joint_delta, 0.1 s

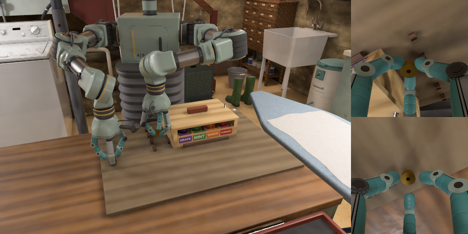R joints 95 8 -110 55 -102 92 -123, 626 -68 52, 0 0 -100, 77 -64 0, 34, tips 0 -25 147, 22 12 147, -22 13 146. L joints 95 22 -100 95 -116 98 -24, 508 70 75, 0 0 -100, 39 -92 0, 19, tips 0 17 145, 16 -8 145, -15 -8 145. Torso joints 381. Base. Camera 1283 168 549, -88 -4 -47, -4 100 -1

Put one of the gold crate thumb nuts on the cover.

R500500500500500500500501t500500500i500500500m500500500 L545514522511521549523486t500493497i488506494m511505494 B500500500
